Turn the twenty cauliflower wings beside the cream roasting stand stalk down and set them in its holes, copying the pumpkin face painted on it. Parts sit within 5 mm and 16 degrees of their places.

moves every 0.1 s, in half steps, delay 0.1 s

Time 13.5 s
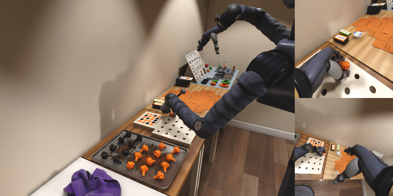C523 R587550529500600500435500576096t515488623i521606624m504606625r487607622l472604602e664508564 L547658548537590522551500414026t515481624i515424626m506456567r490458559l478460554e568618441

Lt500504500m500500505l501501504
L499498498m500500506
L494482492r500500502l500500504
L485464482498500501500m500500503r500500502l500500502
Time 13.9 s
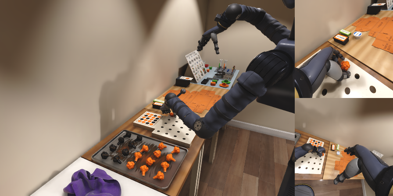C523 R587550529500600500435500576096t515488623i521606624m504606625r487607622l472604602e664508564 L546656547537590522551500414030t515484624i515422626m506457573r490458562l479461558e567618440

L468458461495502511500l500500502
L451460441489504520500r500500502
L439470423484506529500
L430480415480508534500
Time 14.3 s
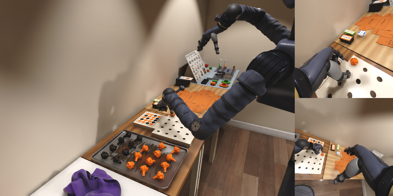C523 R587550529500600500435500576096t515488623i521606624m504606625r487607622l472604602e664508564 L534648533522597513548501412030t515485624i515422626m506457574r490458564l478461560e560614432

L428490411479508537500r500501501
L429496413481508535500
L429502413482510537500r500501501
L428506411480510538500
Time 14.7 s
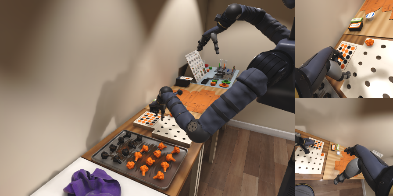C523 R587550529500600500435500576096t515488623i521606624m504606625r487607622l472604602e664508564 L519647515498600500543500410030t515485624i515422626m506457574r490459565l479461560e554608418

L428510411482508537500
L431516412484506536500r500500501
L436518420489506530500
L446518433492504520500
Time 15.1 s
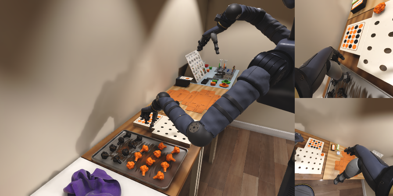C523 R587550529500600500435500576096t515488623i521606624m504606625r487607622l472604602e664508564 L502651494471595489537500407030t515485624i515422626m506457574r490460566l479461560e552602404

L458518451
L471518466
L485514482
L493510493
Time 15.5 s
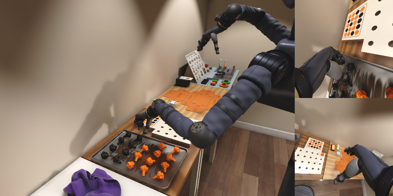C523 R587550529500600500435500576096t515488623i521606624m504606625r487607622l472604602e664508564 L496654488469594488537500407030t515485624i515422626m506457574r490460566l479461560e552600399

L499504498
hold
hold
hold
L497516500
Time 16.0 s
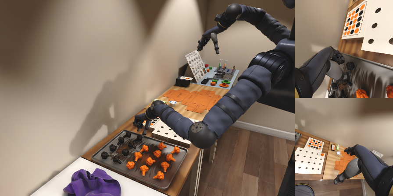C523 R587550529500600500435500576096t515488623i521606624m504606625r487607622l472604602e664508564 L496654488469594488537500407030t515485624i515422626m506457574r490460566l479461560e552600399

L493532500498498501500
L496536501
L498528501t499496500i500505500
L500518500t500488500i501513500
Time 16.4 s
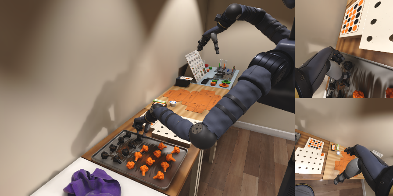C523 R587550529500600500435500576096t515488623i521606624m504606625r487607622l472604602e664508564 L495661488469594487538500408029t515484624i515423626m506457574r490460566l479461560e554602401

L500510500
Lt500490500i500506500
Lt500499500i500504499r500500499
Lt501495499i501509498m500500497r500500497l500500498
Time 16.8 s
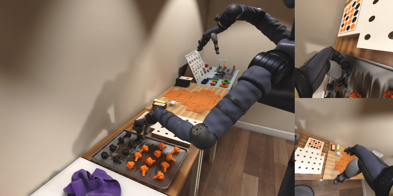C523 R588550529500600500435500576096t515488623i521606624m504606625r487607622l472604602e664508564 L495662488468594487538500408020t514478625i515429626m507457574r490460566l479461560e554603401

Lt501494498i501511497l501500497
L501498502t501489498i501511498m500500497r500500497
L506476505502498499500m500500497r500500497l501499497
L511452512503498493500m500500497r500500497
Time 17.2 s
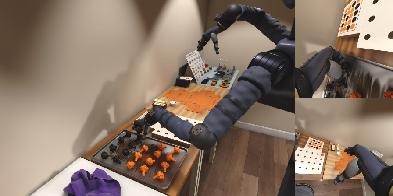C523 R587550529500600500435500576096t515488623i521606624m504606625r487607622l472604602e664508564 L496660488469594487539500408020t515479624i515431626m507456571r490460562l479461556e554602401

L526434530511496478500m500500497r500500497l500500498
L544428552518494460500t501490498m500500497r500500497l500500498
L560438571525494446500
L570454583529492438500m500500497r500499497l500499498
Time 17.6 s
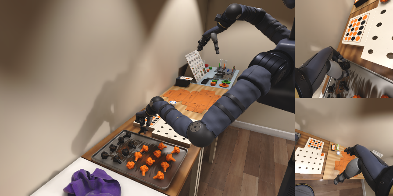C523 R587550529500600500435500576096t515488623i521606624m504606625r487607622l472604602e664508564 L503648497490599496542500409020t515478625i515431626m507456567r490460559l479460554e550600405

L578472590530492435500
L582484592533492435500m500500497l500499498
L582496592534492437500
L581510587533492440500m500499498r499499499l500499499
